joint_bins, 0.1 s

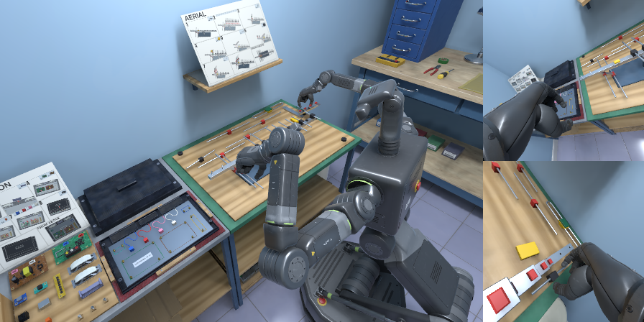R joints 108 61 -99 59 106 -55 -20, 638 -489 866, 0 0 -100, 97 25 0, 22, tips 15 21 125, 15 73 125, 6 43 74, -10 40 66, -21 39 59. L joints 143 80 -74 121 95 -106 45, 360 359 1123, 10 1 -99, -99 -10 -10, 15, tips 15 -26 124, 16 -68 125, 6 -44 74, -10 -40 66, -22 -40 60. Torso joints 170. Base. Camera -60 848 1739, 52 -55 -66, -76 -64 -6

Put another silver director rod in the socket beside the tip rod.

126 127 128 128 128 130 128 59 128 128 128 128 128 128 128 128 128 128 128 128 128 128 128 128 128 128 128 128 128 128 39 128 128 128 128 128 128 128 128 128 128 128 128 128 128 128 128 128 128 128
